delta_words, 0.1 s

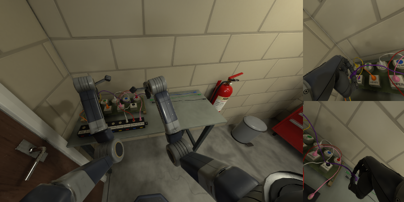R -28 402 516, -4 97 25, -24 -25 94, 2, tips 18 34 106, 18 57 108, 7 45 65, -10 42 57, -22 41 52. L -347 401 503, -6 97 23, 62 21 -76, 1, tips 18 -34 106, 18 -57 108, 6 -44 64, -10 -42 58, -22 -42 52. Base. Camera 625, 0 66 75, 100 0 0

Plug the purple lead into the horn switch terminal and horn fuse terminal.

R right 0 close 1t501503499i501497498m500500500r500500500l501499501 L right 0 close 1t500497499i501503498m500500500r500500500l500500500 B500500500
